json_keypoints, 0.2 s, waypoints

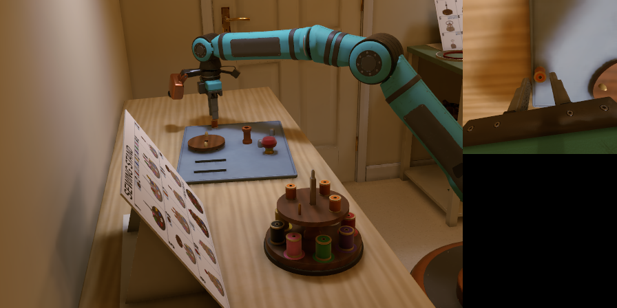R 492 -842 57, 0 1 -100, 26 97 1, 35. Camera 1229 634 601, -44 -81 -39, -87 50 -6
{"arm": {"points": [492.3, -843.4, 177.4, 485.3, -868.6, 57.1, 499.2, -815.9, 57.6]}}

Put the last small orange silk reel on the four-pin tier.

{"arm": {"points": [492.8, -843.1, 154.5, 485.7, -868.1, 34.2, 499.6, -815.4, 34.8]}}
